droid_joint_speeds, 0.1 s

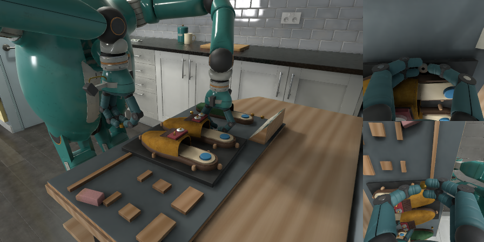R joints 94 64 -84 126 -89 76 79, 357 -152 933, 1 2 -100, -100 -4 -1, 4, tips 0 -13 130, 12 11 131, -12 6 130. L joints 101 46 -110 94 -81 56 60, 470 141 828, -1 0 -100, 100 -5 -1, 12, tips 0 16 129, 12 -10 129, -12 -16 131. Torso joints 478. Base. Camera 778 -489 1192, -53 73 -43, 81 58 0

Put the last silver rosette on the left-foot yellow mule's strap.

[0.00, 0.00, 0.00, -0.01, 0.00, 0.00, -0.01, 1.00, 0.000, 0.000, 0.000, 0.000, 0.000, 0.000, 0.000, 0.000, 0.000, 0.02, 0.00, 0.02, -0.03, 0.04, 0.04, -0.04, 1.00, 0.000, 0.000, 0.000, 0.000, 0.000, 0.000, 0.000, 0.000, 0.000, 0.000, 0.000, 0.000, 0.00]
